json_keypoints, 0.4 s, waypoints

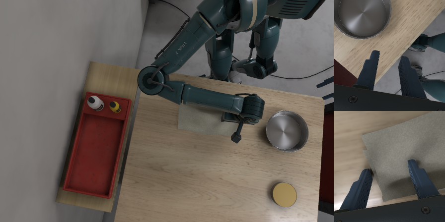R 335 -293 13, -1 -3 -100, -53 -85 3, 54. L 383 -32 166, -3 -41 -91, -100 9 -1, 30. Base. Camera 362 -565 922, -17 7 -98, 43 90 -1
{"right": {"points": [336.0, -290.0, 133.0, 354.6, -262.0, 12.0, 315.3, -325.0, 14.2]}, "left": {"points": [386.2, 17.2, 275.4, 358.1, -30.1, 165.8, 408.0, -34.5, 166.4]}, "base": [0.0, 0.0, 0.000]}

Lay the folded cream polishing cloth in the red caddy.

{"right": {"points": [334.4, -293.8, 130.0, 351.7, -267.6, 9.0, 314.6, -326.9, 11.1]}, "left": {"points": [386.9, 16.8, 275.2, 358.6, -30.5, 165.6, 408.5, -34.9, 166.1]}}
